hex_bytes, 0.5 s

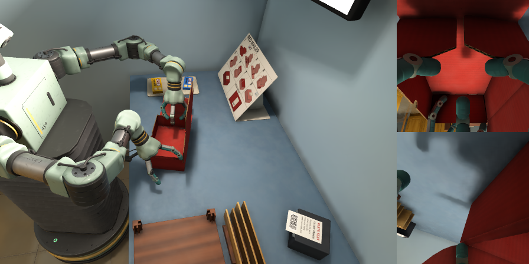R -92 810 546, 50 85 -16, 24 4 97, 129, tips 0 -72 147, 61 36 147, -65 36 146. L -70 793 790, -1 93 -37, 89 17 42, 54, tips 0 35 136, 30 -18 136, -30 -17 136. Base. Camera 870, 4 74 67, 100 -5 0

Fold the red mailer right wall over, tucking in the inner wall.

7E98288027AF8538234358008548177827E081386E7BE8138008008008008008009A98008008007ED80F7FF800800800800800800
